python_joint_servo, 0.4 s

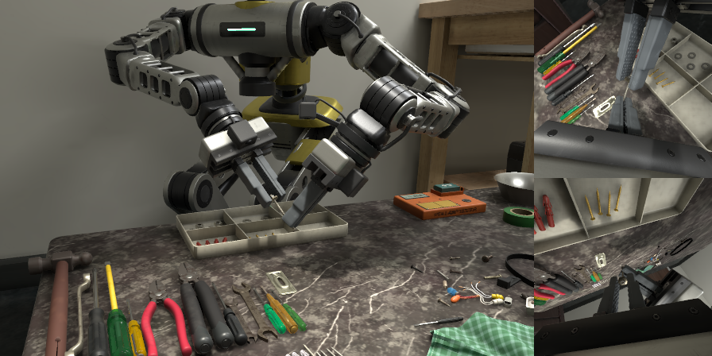R joints 76 -11 -93 57 -97 33 13, 499 262 521, 23 72 -66, -84 49 24, 15. L joints 31 52 -23 86 86 -76 -86, 507 302 495, 29 -54 -79, -94 0 -34, 2. Torso joints 18. Camera 1112 553 739, -87 -42 -27, -44 90 0
right.servo_j([1.330, -0.191, -1.627, 0.990, -1.685, 0.582, 0.219])
right.gripper.move(0.015)
left.servo_j([0.546, 0.908, -0.399, 1.502, 1.505, -1.332, -1.496])
left.gripper.move(0.002)
torso.move(0.018)

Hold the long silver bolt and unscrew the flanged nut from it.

right.servo_j([1.350, -0.187, -1.664, 0.998, -1.654, 0.554, -0.744])
right.gripper.move(0.000)
left.servo_j([0.546, 0.908, -0.397, 1.500, 1.507, -1.333, -1.499])
left.gripper.move(0.000)
